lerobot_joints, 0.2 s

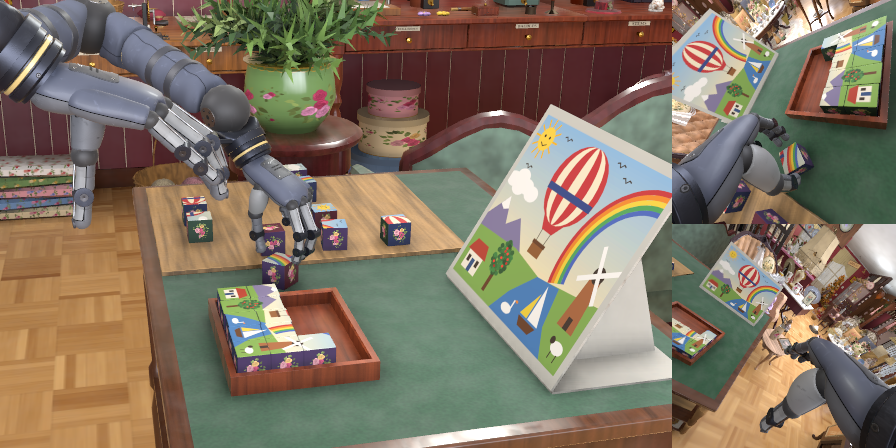R joints 76 60 -39 134 74 -92 47, 443 -195 313, 20 6 -98, 93 32 21, 96, tips 15 -12 123, 21 106 124, 4 106 125, -13 107 122, -28 104 102. L joints 108 81 -126 116 74 -36 17, 481 335 56, 0 0 -100, -90 43 0, 52, tips 15 -13 125, 24 -81 126, 6 -78 126, -10 -40 66, -21 -39 59. Torso joints 596. Camera 670 -951 578, -8 93 -35, 100 9 2
{"right_j1.pos": 76.4, "right_j2.pos": 59.8, "right_j3.pos": -38.7, "right_j4.pos": 134.4, "right_j5.pos": 74.2, "right_j6.pos": -91.9, "right_j7.pos": 46.8, "right_grip.pos": 100, "right_thumb_x.pos": 15.0, "right_thumb_y.pos": -12.1, "right_thumb_z.pos": 123.1, "right_index_x.pos": 21.1, "right_index_y.pos": 105.7, "right_index_z.pos": 124.2, "right_middle_x.pos": 4.0, "right_middle_y.pos": 106.3, "right_middle_z.pos": 125.3, "right_ring_x.pos": -12.5, "right_ring_y.pos": 106.7, "right_ring_z.pos": 121.6, "right_little_x.pos": -28.1, "right_little_y.pos": 104.4, "right_little_z.pos": 102.2, "left_j1.pos": 107.8, "left_j2.pos": 80.5, "left_j3.pos": -125.8, "left_j4.pos": 116.2, "left_j5.pos": 73.6, "left_j6.pos": -36.3, "left_j7.pos": 17.0, "left_grip.pos": 54, "left_thumb_x.pos": 14.8, "left_thumb_y.pos": -12.8, "left_thumb_z.pos": 124.7, "left_index_x.pos": 23.7, "left_index_y.pos": -80.8, "left_index_z.pos": 125.8, "left_middle_x.pos": 6.1, "left_middle_y.pos": -78.2, "left_middle_z.pos": 125.8, "left_ring_x.pos": -9.8, "left_ring_y.pos": -39.8, "left_ring_z.pos": 65.8, "left_little_x.pos": -21.4, "left_little_y.pos": -39.2, "left_little_z.pos": 59.3, "t1.pos": 596.1}

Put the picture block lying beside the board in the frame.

{"right_j1.pos": 76.3, "right_j2.pos": 59.8, "right_j3.pos": -38.7, "right_j4.pos": 134.4, "right_j5.pos": 74.2, "right_j6.pos": -91.8, "right_j7.pos": 46.8, "right_grip.pos": 100, "right_thumb_x.pos": 14.9, "right_thumb_y.pos": -12.0, "right_thumb_z.pos": 123.1, "right_index_x.pos": 21.1, "right_index_y.pos": 105.6, "right_index_z.pos": 124.3, "right_middle_x.pos": 3.9, "right_middle_y.pos": 106.3, "right_middle_z.pos": 125.3, "right_ring_x.pos": -12.6, "right_ring_y.pos": 106.7, "right_ring_z.pos": 121.6, "right_little_x.pos": -28.2, "right_little_y.pos": 104.3, "right_little_z.pos": 102.2, "left_j1.pos": 105.8, "left_j2.pos": 79.9, "left_j3.pos": -126.3, "left_j4.pos": 115.4, "left_j5.pos": 72.0, "left_j6.pos": -33.9, "left_j7.pos": 18.4, "left_grip.pos": 45, "left_thumb_x.pos": 14.8, "left_thumb_y.pos": -15.9, "left_thumb_z.pos": 124.7, "left_index_x.pos": 23.7, "left_index_y.pos": -75.8, "left_index_z.pos": 125.9, "left_middle_x.pos": 6.1, "left_middle_y.pos": -72.2, "left_middle_z.pos": 125.8, "left_ring_x.pos": -9.9, "left_ring_y.pos": -39.8, "left_ring_z.pos": 66.0, "left_little_x.pos": -21.4, "left_little_y.pos": -38.8, "left_little_z.pos": 58.9, "t1.pos": 596.2}
